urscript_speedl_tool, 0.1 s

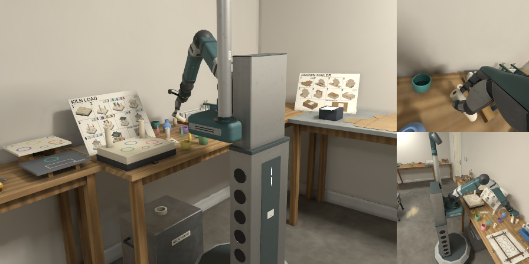R -157 432 2109, -33 94 3, -1 -4 100, 11, tips 15 28 124, 15 64 126, 6 44 68. Base. Camera 1326, -1 25 97, 100 3 0

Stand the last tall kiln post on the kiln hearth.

speedl(in_tool([-0.019, 0.001, -0.026, 0.05, -0.25, -0.24]), a=5)
rq_move(255)
set_thumb([0.000, 0.000, 0.000])
set_index([0.000, 0.000, 0.000])
set_middle([0.000, 0.000, 0.000])
set_base([0.000, 0.000, 0.00])
